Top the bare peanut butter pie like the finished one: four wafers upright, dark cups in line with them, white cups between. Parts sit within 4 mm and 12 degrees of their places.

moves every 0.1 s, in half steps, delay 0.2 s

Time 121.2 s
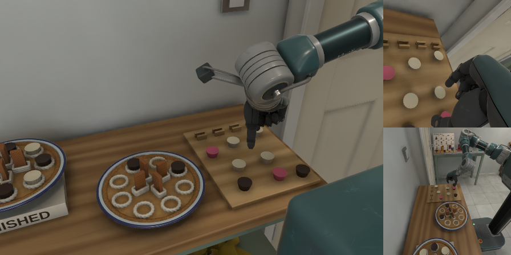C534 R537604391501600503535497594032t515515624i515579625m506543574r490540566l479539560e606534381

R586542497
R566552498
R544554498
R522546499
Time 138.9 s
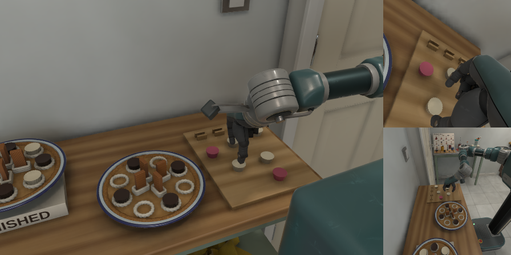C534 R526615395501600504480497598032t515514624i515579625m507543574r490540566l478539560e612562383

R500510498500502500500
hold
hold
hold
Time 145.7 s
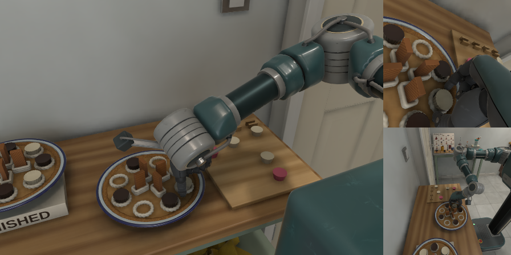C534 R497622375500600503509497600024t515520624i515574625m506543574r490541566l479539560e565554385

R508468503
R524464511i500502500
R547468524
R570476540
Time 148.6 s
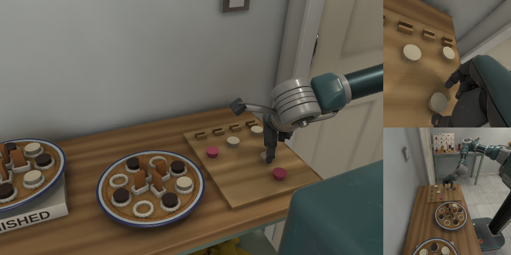C534 R546624403501600503509497600027t515518624i515576625m506543574r490540566l479539560e623553378

R499508496t500503500i500495500
R499502496t500504500i500495500
Rt500504500i500495500
Rt500504500i500495500
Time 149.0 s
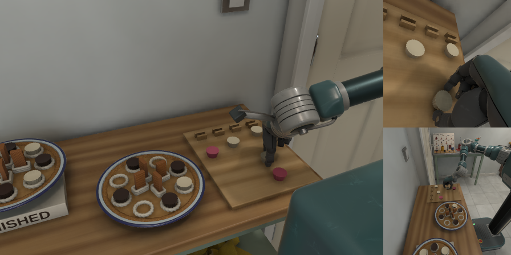C534 R546627404500600503509497600020t515522624i515571626m506543574r490540566l479539560e623554378

Rt500504500i500494500
R498496498t500503499i500496499
R498486498t500507498i501492497m500500497r500500498l500500498
R498470496t501511497i502489496r500500497l501500497
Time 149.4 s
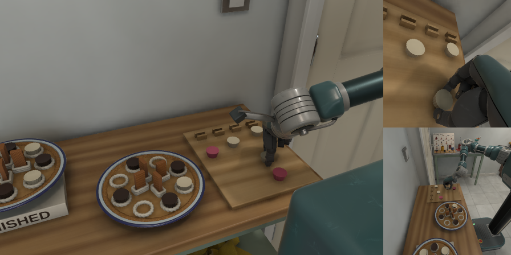C534 R546627403500600503509497600015t515525625i515566626m506543574r490540566l479539560e623554378

R493452491500502500500m500500497r500500497
R482436486t501512498m500500497r500500497l501501497
R459430475500502500500m500500497r500500497e467462512
R439432461500502500500m500500497r500500497l500500498
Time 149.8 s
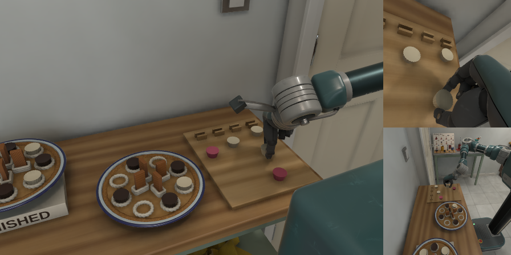C534 R545619403500600503510497599014t515525624i516565625m506544571r490540563l479539557e623552378

R423446449500504500500m500500497r500500497l500500498
R416462444
R412474443500502500500m500500497r500501497l500501498
R412484443500502500500
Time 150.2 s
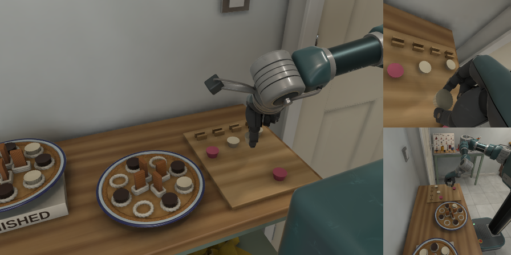C534 R532607394500600503512497599013t515526624i516565625m506544567r490540560l479540554e611544382

R412492441500504500500m500500497r500501498l500501498e386474504
R412496441e384458492
R410496441500502500500e383454481
R410498441m500501499r500501499l500501499e388472476
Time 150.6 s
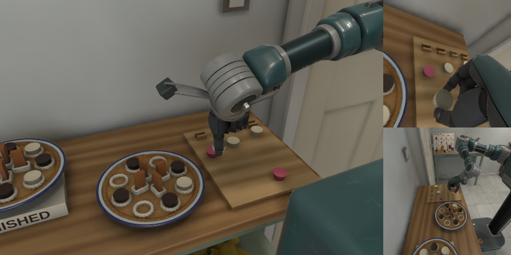C534 R513604382501600503514497599013t515526624i516565625m506544564r490541557l478541552e587540386

R412500441500502500500e394494473
R412502441500504502500e399506470
R414512442
R421526446500502500500e412544471
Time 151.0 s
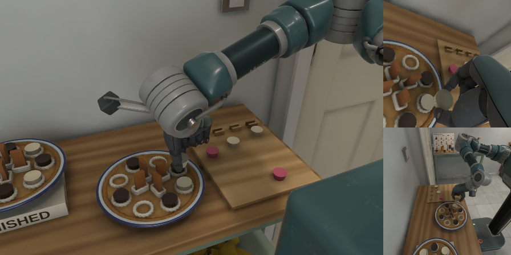C534 R493604369501600503516497599014t515526624i516565625m506545563r490542556l478542551e562534381

R445546461e440572485
R469558478e465592496
R487552490500502502500e486582502
R497536494e499562504
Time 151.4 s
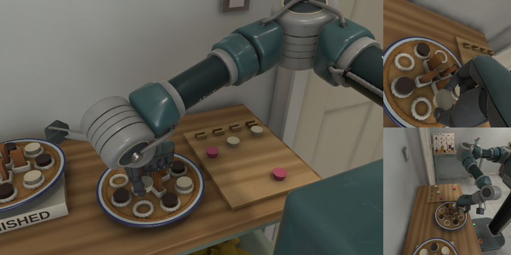C534 R479611360501600503517497598014t515526624i516565625m506545563r490542556l478542551e543543375

R502518498
hold
hold
hold
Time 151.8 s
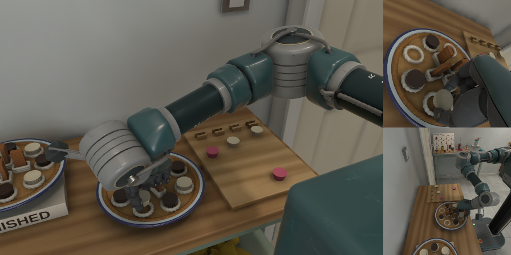C534 R478618359501600503518497598014t515526624i516565625m506545563r490542556l478542551e542556375

hold
hold
R502500498t502511497i501490498r499501500
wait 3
R500506498
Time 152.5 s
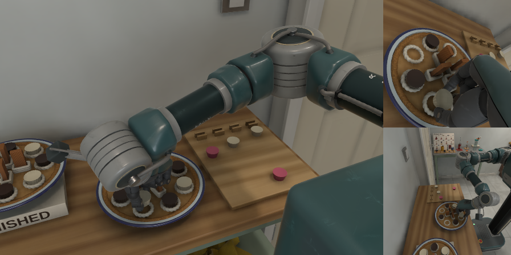C534 R478618359500600503518497598014t516527624i515566625m506545563r490543556l478542551e542556375

R498514496
R498516496498500498500e500518500
R499514496e504526501
R502510498500500500500e504526501
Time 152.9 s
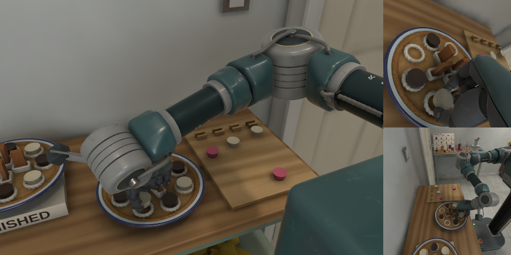C534 R478619359500600503518497598014t516527624i515566625m506545563r490543556l478542551e541557375

R500508498e504520501
Re500512500
R500500498
hold
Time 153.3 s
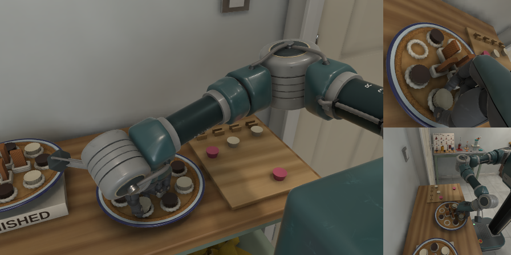C534 R477622359501600502518498598014t516527624i515566625m506545563r490543556l478542551e542562375

hold
Rt500507499i501491498
Rt500502499i500497499
Rt500499500i500501500
Rt500499500i500501500
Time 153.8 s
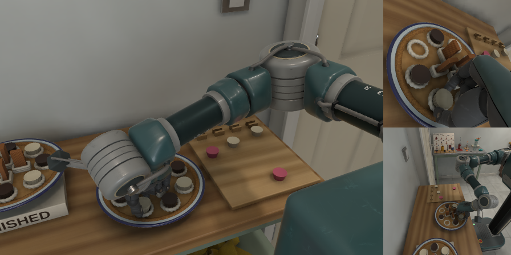C534 R477622359501600502518497598014t516527624i515566625m506545563r490543556l478542551e542562375

Rt500498500i500502500
Rt500497500i500502500
Rt500494500i500505500m500500502r500499501l500499501
Rt499492501m500499506r500500503l501497503
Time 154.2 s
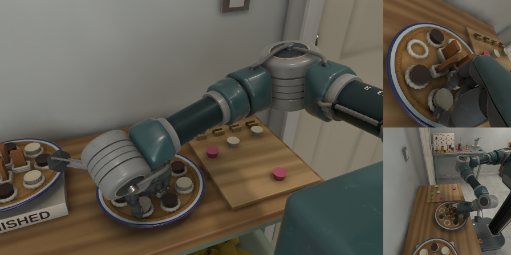C534 R477622359501600502518497598016t516526624i515569626m506545563r490543556l478542551e542562375

Rt499492501r500499504l501497506
Rt499491501m500500506r501497504l501499504
Rt499491501m500500506r500498505l500500502
Rt499492501m500500505r500499505l500500502
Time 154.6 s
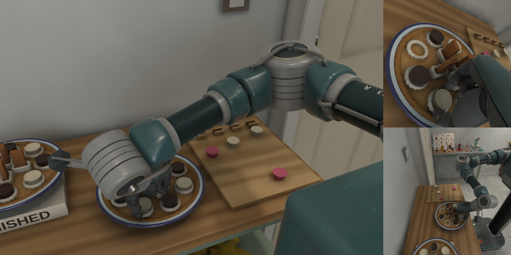C534 R478622359501600502518497598019t516524624i515573626m506544566r490542558l478540553e542562375

Rm500500502
Rm500500501
Rm500500501r500500501l501500502
Rt500498500r500500501
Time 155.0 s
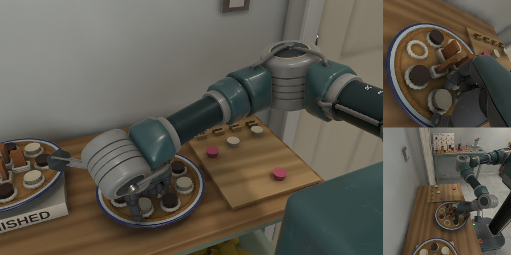C534 R477622359501600502518498598027t515517625i515574626m506544573r490540565l478539557e542562375

Rt500499500
Rl500500501
Rt500500499
Rt500501500
hold
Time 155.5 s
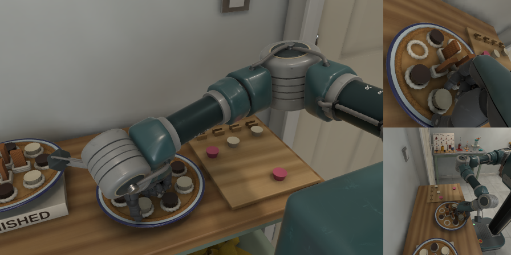C534 R477622359501600502518498598027t515517625i515574626m506543574r490540566l479539559e542562375

hold
hold
Rt500501500
hold
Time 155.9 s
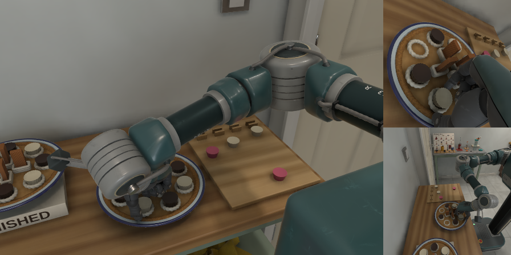C534 R477622359501600502518498598025t515518624i515574626m506543574r490540566l478539560e542562375

hold
hold
hold
hold
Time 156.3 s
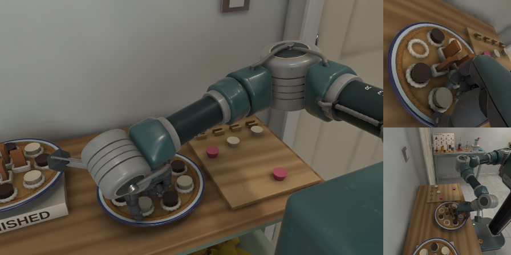C534 R477622359501600502518498598024t515519624i515574626m506543574r490540566l478539560e542562375

hold
hold
hold
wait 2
R500474498t500494501i500504500
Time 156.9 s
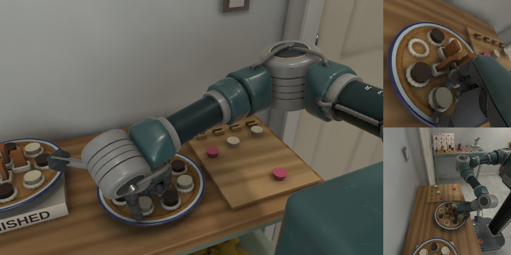C534 R477622359501600502518498598024t515520624i515574626m506543574r490540566l478539560e542562375

R502442498t500491501i500505500
R507414505502504500500t500495500
R516406516500508500500e519420508
R537418540500510500500e542400513
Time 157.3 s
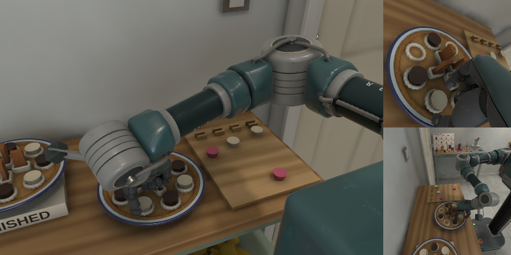C534 R477616359501600502518498598030t515515625i515577626m506543574r490540566l478539560e542559375

R556438561500510500500t500501500e567396516
R570464574500512500500e580408514
R575480579500512500500e584422510
R577492581500512500500e584454512
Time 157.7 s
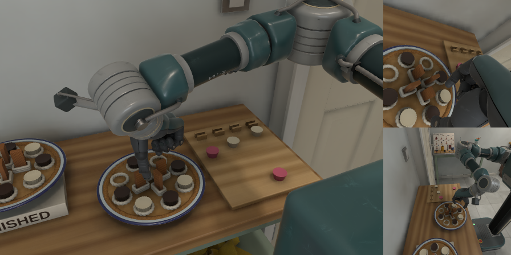C534 R483600365501600503523497597033t515514625i515579626m506543574r490540566l478539560e551539378

R577496581500512500500
R577500579500512498500
R575500579502512498500
R575500579502512500500
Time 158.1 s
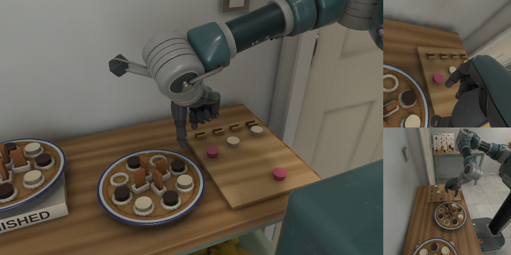C534 R502596385501600502533498594032t515514625i515579626m506543574r490540566l478539560e570528381

R575502579502512500500
R575508579502512500500
R575514579500512500500
R574522577500512500500
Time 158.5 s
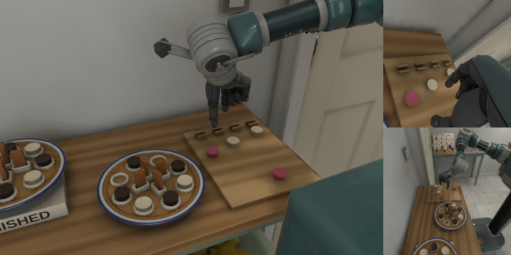C534 R518597403501600502542497591032t515514625i515579626m506543574r490540566l478539560e587530383

R572532574502512500500
R565548568502512500500
R558562559502512498500
R542568543502510498500
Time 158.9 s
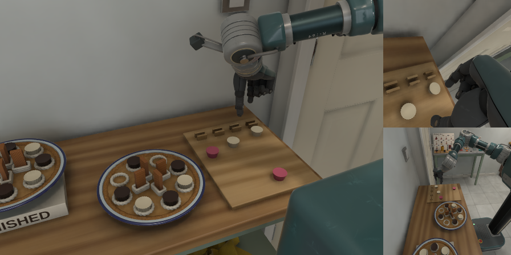C534 R534602421501600502550498587032t515514625i515579626m506543574r490540566l478539560e601535383

R523566525502508500500
R511552511502506500500
R504536501502504500500
R499518496
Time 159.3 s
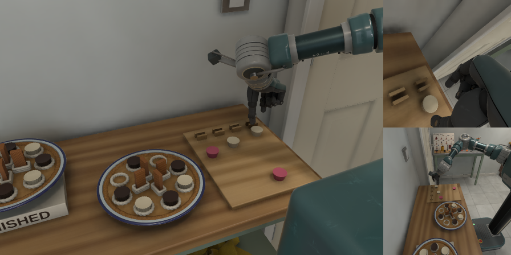C534 R544616431502600502556497583032t515514625i515579626m506543574r490540566l478539560e604542384

hold
hold
hold
hold
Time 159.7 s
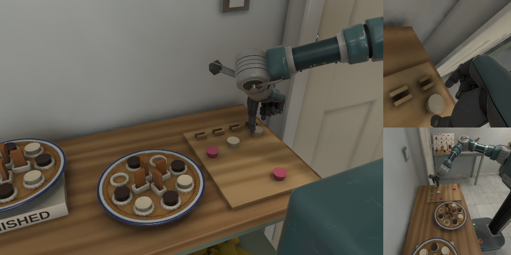C534 R545621432502600503558497582032t515514625i515579626m506543574r490540566l478539560e603545384

R498498498
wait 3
R498508496500502500500t500505500i500494500
R497520494
R499524496t500505500i500494500
R499522496t500505500i500494500
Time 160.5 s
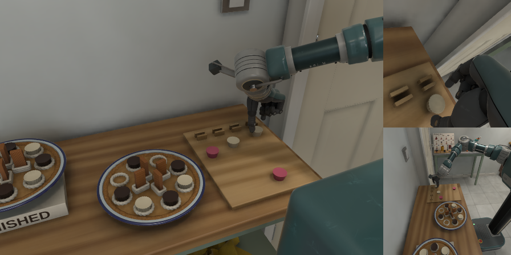C534 R544622432502600503558497581030t515515625i515577626m506543574r490540566l478539560e603545385

R499514496t500505500i500494500
R500506498t500505500i500494500
R500502498t500505500i500493500
Rt500506500i500493500
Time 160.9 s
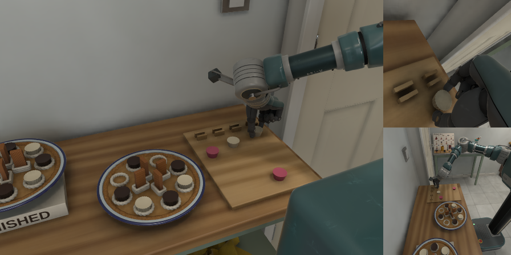C534 R544627431502600502558497581020t515522625i515569626m506543574r490540566l478539560e602548385

Rt500503499i500496499
Rt500507498i501492497m500500498r500500498l501500499
R499498496t501512497i502488496m500500497r500500497l501500497
R498486496t501513497m500500497
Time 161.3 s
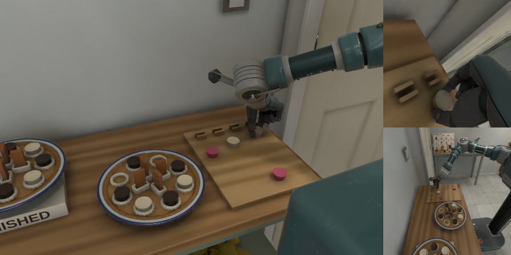C534 R544627432502600503558497581015t515524625i515566626m506543574r490540566l478539560e602548385

R493472495500498500500t501514497i502489497m500500497r500500497l501500497
R478462487500492500500m500500497r500500497
R459456475500488500500t501513497m500500497l501500498
R434462460500484500500m500500497r500500497l500500498
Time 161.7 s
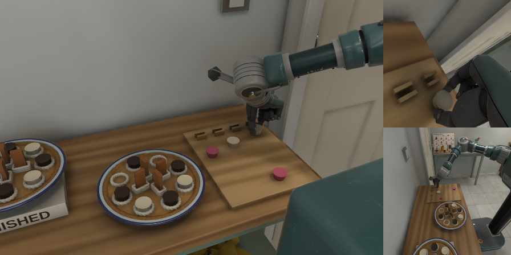C534 R544625431502600502558497582014t515525624i515565625m506544571r490540563l479539557e602547385

R419472452500480500500
R411484447500480500500m500500497r500501497l500500498
R408490445500480500500
R410496445500480500500i501488497m500500497r500501498l500501498
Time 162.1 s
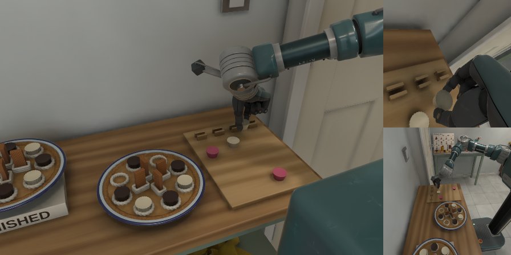C534 R531617424502600503548497588014t515525624i516565625m507544567r490540560l479539554e596543385

R410496445500480500500
R410498445500480500500
R411498447500478500500m500501499r499501499l500501499
R411500447500478500500
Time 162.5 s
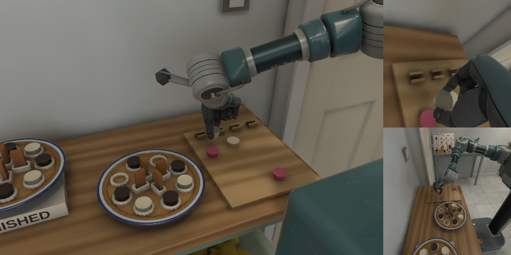C534 R512616412501600503534497594014t515526624i515565626m507544564r490541557l479540552e581542386

R413502447500480502500
R421504451500482502500t500512497r500502499l500501500
R434504460500486500500
R454506472500490500500
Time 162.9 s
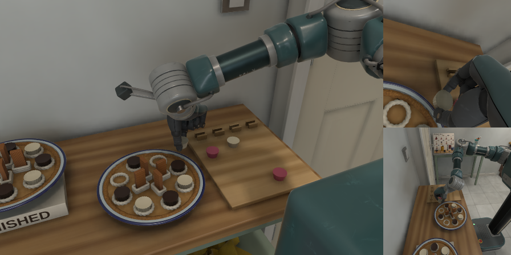C534 R492616401501600503519497598014t515526624i515565626m507545563r490541556l478541551e566543384

R471508481500492502500
R487506490
hold
hold
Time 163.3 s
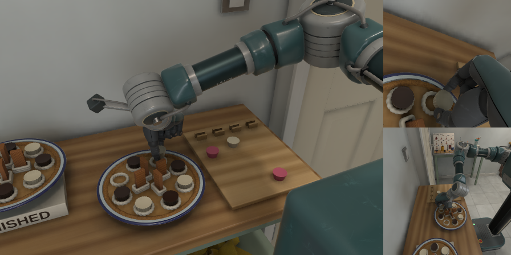C534 R481617395500600503510497599014t515526624i515565626m507545563r490543556l478542551e557545382

hold
hold
hold
R500500498
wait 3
R500506500500500498500
R500514502
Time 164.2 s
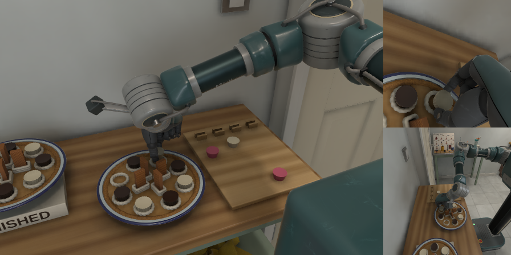C534 R481618395500600503510497599014t515526624i515565626m507545563r490543556l478542551e557545382

R500516500
R500514500
R498510498
R498506498
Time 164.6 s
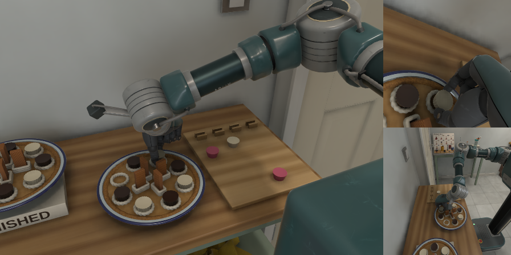C534 R481621395501600503510497600014t515526624i515565626m507545563r490543556l478542551e557546382

hold
hold
R499500496
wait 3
Rt500506499i501494499
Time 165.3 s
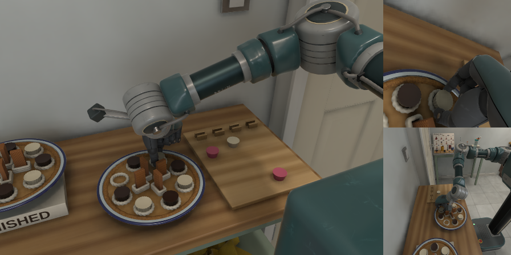C534 R481622395501600503510497599014t515526624i515565626m507545563r490543556l478542551e556547382

R500500498t500499500i500499500
Ri500501500
Rt500499500i500501500
Rt500499500i500502500
Rt500497500i500503500
Rt500494500i500508500m500499504r500498504l501498502
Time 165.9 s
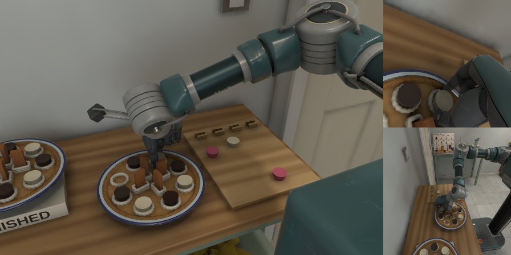C534 R481622395501600503510497600017t515524624i515567626m507545563r490543556l478542551e556548382

Rt500495500i500508499m500498507r500499504l500499503
Rt500499500i500504499m500498507r500498507l501498506
Ri500500499m500500506l500500504
Rt500502500i500498500m500501504r500500503l500500502
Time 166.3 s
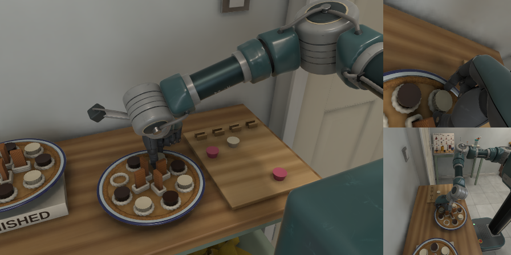C534 R481622395501600503510497600025t515519624i515574626m507543567r490542559l478540553e556548382

Rm500501503r500500502l500500502
Rr500500502
hold
Rr500500502l501500501
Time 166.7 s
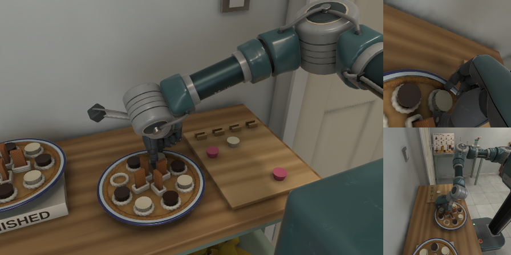C534 R481622395501600503510497600023t515520624i515573625m507544573r490541564l478540558e556548382

R500484498t500494500i500506500
R499456496
R510440503500500498500l500499501
R530442514499500496500
R552458526499500494500
